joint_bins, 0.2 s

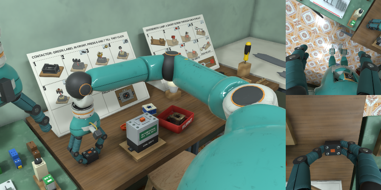R joints 101 64 -64 106 89 -93 -4, 508 -166 23, 0 0 -100, 36 93 0, 35, tips 0 -28 145, 12 24 146, -12 24 146. L joints 131 57 -54 101 -64 115 -7, 428 99 276, 0 0 -100, 0 -100 0, 126, tips 0 75 145, 12 -74 147, -12 -74 147. Torso joints 355. Base. Camera 78 290 557, 41 -77 -48, -89 -47 -1

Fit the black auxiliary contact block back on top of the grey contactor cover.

132 130 131 129 133 123 128 40 128 128 128 128 127 128 128 127 128 128 128 128 128 128 128 128 255 128 128 128 128 128 128 128 128 128 128 128 128 128
